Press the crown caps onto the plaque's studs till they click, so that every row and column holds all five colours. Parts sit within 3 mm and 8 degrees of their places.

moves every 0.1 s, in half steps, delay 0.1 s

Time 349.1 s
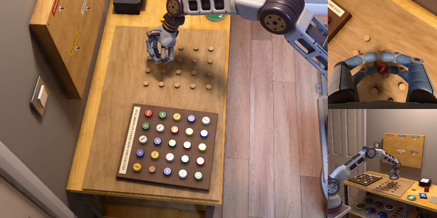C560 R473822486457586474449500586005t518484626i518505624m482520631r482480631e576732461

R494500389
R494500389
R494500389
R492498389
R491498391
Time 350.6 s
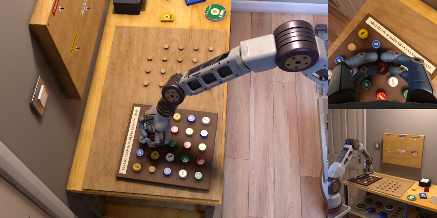C560 R468822398457587474449501586005t518484626i518505624m482520631r482480631e576718417

R493500393
R494500408
R497500428
R497504455
R499510477
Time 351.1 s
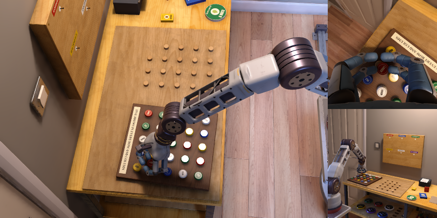C560 R467822374457587474449501586005t518484626i518505624m482520631r482480631e574720405

R499514491500500500500
R499514496
R500510500
hold
hold
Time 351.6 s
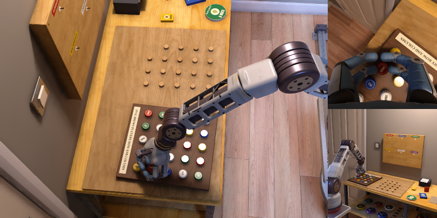C560 R467825372457587474449501586005t518484626i518505624m482520631r482480631e573722403

hold
R501510502t500500501i500501501m500485492r500515492
R501520502t500499502i500506503m500490495r500510495
R501524502t500498504i500511506m500496499r500504499
R500518500i500512506m500498500r500502500
R500512500i500509504
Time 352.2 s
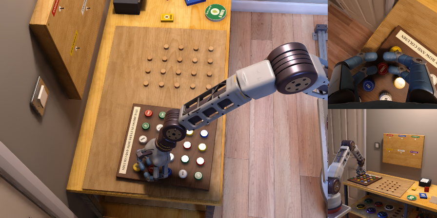C560 R467828373457587474449501586013t518482629i518511628m482520631r482480631e572723403

Rm500498500
Ri500502500m500497499
Rr500503499
Rt500498501i500502500m500498500r500501499
R501502498t500495500i500505500m500502499r500498498
R501500498m500503499r500497498
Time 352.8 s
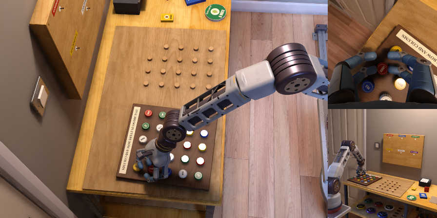C560 R467829373457587474449501586022t518481631i518519631m482520631r482480631e572724403

R500490500r500497499
R499482502m500502500
R500484500r500499501
hold
hold
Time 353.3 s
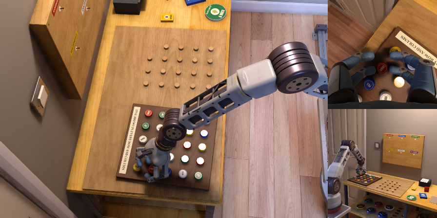C560 R467827373457587474449501586030t518477630i518523631m482523630r482477630e573723403

hold
Rt500502500i500498500m500499500r500501500
Rt500506500i500495500m500496500r500505500
Rt500505500
Rt500504500i500495500m500496500r500505500
Rt500502500i500495500m500496500r500505500
Rt500502500i500495500m500496500r500505500
Rt500502500i500495500m500496501r500505500
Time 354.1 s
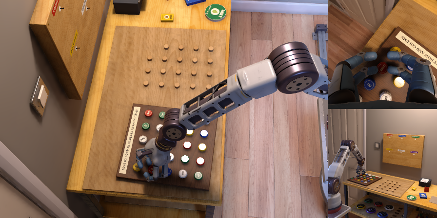C560 R467826373457587474449501586018t518483630i518517631m482518630r482482630e573722403

Rt500503500i500495500m500496501r500505500
Rt500504500i500495500m500495500r500505500
Rt500504500i500495500m500495500r500505500
Rt500504500i500495500m500495500r500505500
Rt500504500i500495500m500495500r500505500
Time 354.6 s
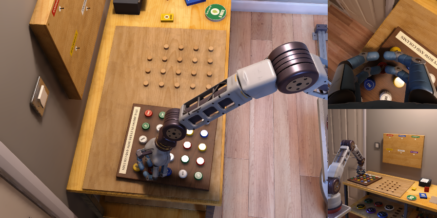C560 R467827373457587474449501586006t518487630i518510631m482512631r482490630e573722403

Rt500504500i500496500m500495500r500505500
Rt500504500m500495500
Rt500504500
R500498500t500502500m500499499r500501499
Rt500502498i500495497m500495497r500505497
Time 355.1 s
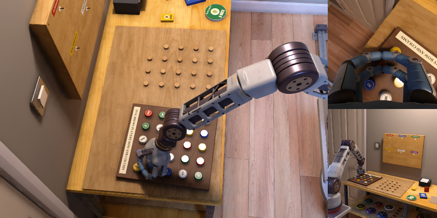C560 R467826373457587474449501586000t518493631i518506632m482507632r482494631e573722403

R500500500
R500504500
R500510500t500502499
R500518500i500496498
R500534500
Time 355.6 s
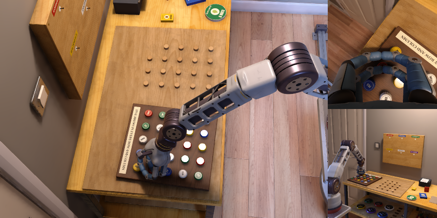C560 R467827373457586474449500586000t518492630i518505631m482506631r482494631e573723403

R502554501t500502499
R504554499i500497498m500497500
R504552499m500497501r500504501
Rt500501499
hold
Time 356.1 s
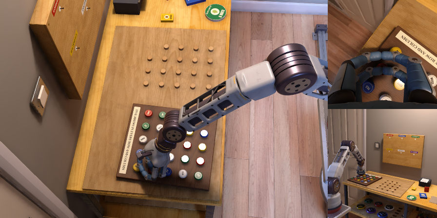C560 R466829373457587475450500586000t518492631i518505631m482506627r482493626e572724402

R506544500498498499500
R506518500t500495500i500505500m500504504r500497504
R507488498t500485501i500518501m500516505r500485505
R513462498t500478501i500526500m500525503r500476503
R520436498t500481501i500523500m500523502r500477502
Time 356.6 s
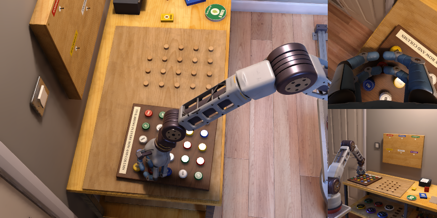C560 R467827373458587475449500586015t518483631i518513631m482514630r482487630e572723403

R533416495i500513499m500514500r500486500
R542404494t500497500m500505500r500495500
R546404493i500501500
R545418495
R537440497t500501499
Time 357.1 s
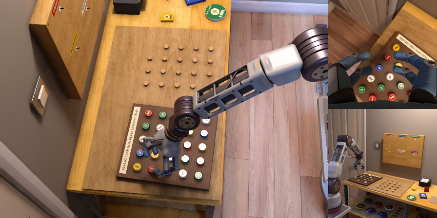C560 R477805372457586474449500586046t518468632i518531630m482531631r482469631e586710404

R528462498
R513484498
hold
hold
hold
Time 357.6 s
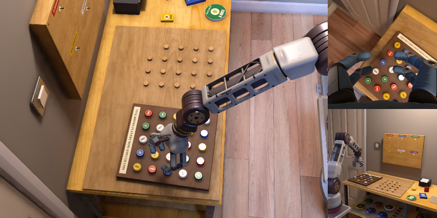C560 R482798371457586474449500586046t518469631i518531631m482531631r482469631e593705405

R500500500
hold
hold
hold
hold
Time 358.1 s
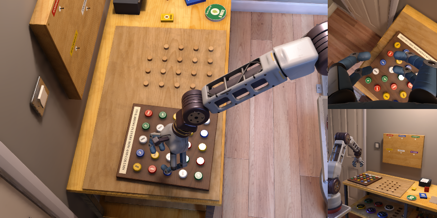C560 R482798371457587474449500586046t518469631i518531631m482531631r482469631e593705405

hold
hold
hold
hold
hold
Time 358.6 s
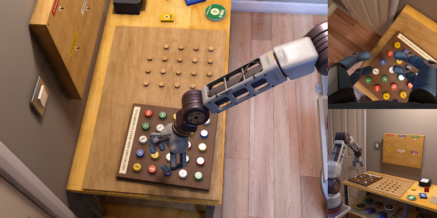C560 R482798371457587474449500586046t518469631i518531631m482531631r482469631e593705405

done
